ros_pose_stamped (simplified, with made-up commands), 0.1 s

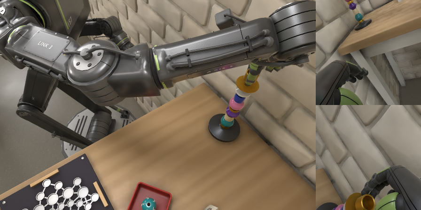R 621 -237 1166, -1 0 -100, 39 92 0, 23, tips 16 26 124, 24 65 125, 6 65 125, -10 40 64, -22 40 58. L 289 -7 862, 16 -28 -95, -87 41 -27, 96, tips 15 12 123, 21 -106 124, 4 -106 125, -13 -107 122, -28 -104 102. Base. Camera 435 -612 1553, -6 56 -83, 99 11 1
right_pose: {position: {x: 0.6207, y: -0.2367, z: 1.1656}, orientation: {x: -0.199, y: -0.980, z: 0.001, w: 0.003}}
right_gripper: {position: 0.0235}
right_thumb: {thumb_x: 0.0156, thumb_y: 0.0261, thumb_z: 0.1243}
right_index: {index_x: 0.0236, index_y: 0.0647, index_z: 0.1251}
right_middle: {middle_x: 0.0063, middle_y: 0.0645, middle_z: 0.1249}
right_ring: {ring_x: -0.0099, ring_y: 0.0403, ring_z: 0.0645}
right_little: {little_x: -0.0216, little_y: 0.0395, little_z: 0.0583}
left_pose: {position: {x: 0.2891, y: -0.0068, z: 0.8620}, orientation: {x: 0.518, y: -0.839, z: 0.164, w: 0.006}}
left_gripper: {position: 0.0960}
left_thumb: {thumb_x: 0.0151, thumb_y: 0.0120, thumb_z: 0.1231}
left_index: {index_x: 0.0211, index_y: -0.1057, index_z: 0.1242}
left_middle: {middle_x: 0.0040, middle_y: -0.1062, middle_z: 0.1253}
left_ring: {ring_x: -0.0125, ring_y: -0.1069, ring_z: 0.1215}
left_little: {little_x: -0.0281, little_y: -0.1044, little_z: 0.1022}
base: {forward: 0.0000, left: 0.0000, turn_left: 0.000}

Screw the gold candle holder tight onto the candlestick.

right_pose: {position: {x: 0.6198, y: -0.2371, z: 1.1633}, orientation: {x: -0.304, y: -0.953, z: 0.006, w: 0.003}}
right_gripper: {position: 0.0085}
right_thumb: {thumb_x: 0.0162, thumb_y: 0.0380, thumb_z: 0.1217}
right_index: {index_x: 0.0230, index_y: 0.0602, index_z: 0.1244}
right_middle: {middle_x: 0.0063, middle_y: 0.0612, middle_z: 0.1237}
right_ring: {ring_x: -0.0099, ring_y: 0.0403, ring_z: 0.0615}
right_little: {little_x: -0.0204, little_y: 0.0395, little_z: 0.0564}
left_pose: {position: {x: 0.2886, y: -0.0071, z: 0.8622}, orientation: {x: 0.518, y: -0.839, z: 0.164, w: 0.006}}
base: {forward: 0.0000, left: 0.0001, turn_left: 0.000}
